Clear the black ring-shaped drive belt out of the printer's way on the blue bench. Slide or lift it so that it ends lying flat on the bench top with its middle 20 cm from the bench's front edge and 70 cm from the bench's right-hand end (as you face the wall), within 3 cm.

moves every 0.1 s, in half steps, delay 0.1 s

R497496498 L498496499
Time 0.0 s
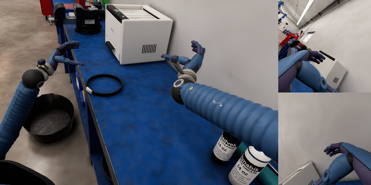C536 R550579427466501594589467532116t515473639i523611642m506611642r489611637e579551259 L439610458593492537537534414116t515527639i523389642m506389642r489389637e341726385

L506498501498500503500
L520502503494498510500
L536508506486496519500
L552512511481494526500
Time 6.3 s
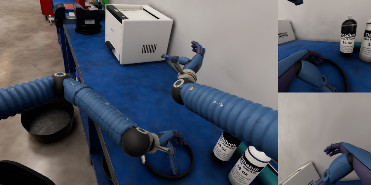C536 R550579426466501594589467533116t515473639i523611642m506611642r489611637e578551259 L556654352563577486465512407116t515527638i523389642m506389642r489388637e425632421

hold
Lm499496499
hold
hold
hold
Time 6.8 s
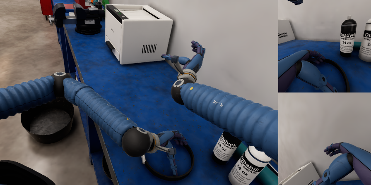C536 R550579426466501594589467533116t515473639i523611642m506611642r489611637e578551259 L556654352563577486464512407116t515528637i523389642m506389642r489388637e425632422

L492480502t500503499e500468504
L485462505e495430511
L482438506t500500501m500498500e493392512
L478426505t500497502m500502501e485390512
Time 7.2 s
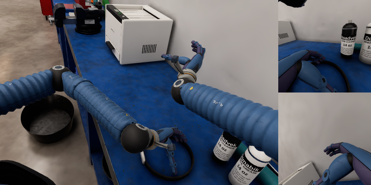C536 R550579427466501594589467533116t515473639i523611642m506611642r489611637e578551259 L554647353563577486464512407116t515531637i523389642m506386641r489388637e424619424

L460422508t500497502e469386516
L439434511m500503500e454404521
L428444517e447422521
L430454518e447448521
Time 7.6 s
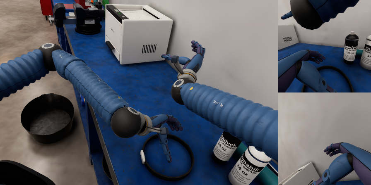C536 R550579426466501594589467533116t515473639i523611642m506611642r489611637e578551259 L545635355563576486464512407116t516527639i523389642m505389642r489388637e417601427

L445462513
L460474508
L477486502
hold
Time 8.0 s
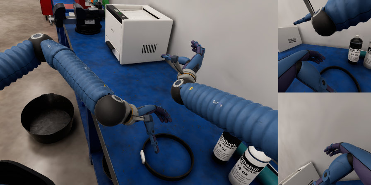C536 R550579426466501594589467533116t515473639i523611642m506611642r489611637e578551259 L535628358563577486464512407116t516528638i523389642m505389642r489388637e408594431

hold
hold
hold
hold
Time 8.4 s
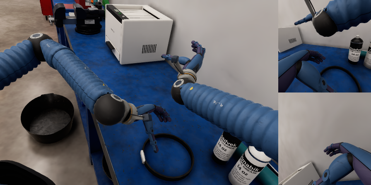C536 R550579426466501594589467533116t515473639i523611642m506611642r489611637e578551259 L535628358562577486464512407116t516528638i523389642m505389642r489388637e407593431

hold
hold
hold
hold
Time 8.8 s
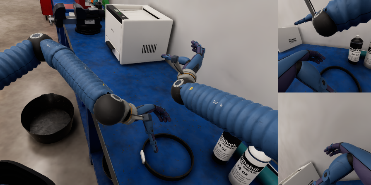C536 R550579426466501594589467533116t515473639i523611642m506611642r489611637e578551259 L535628358562577485464512407116t516528638i523389642m505389642r489388637e407593431

done
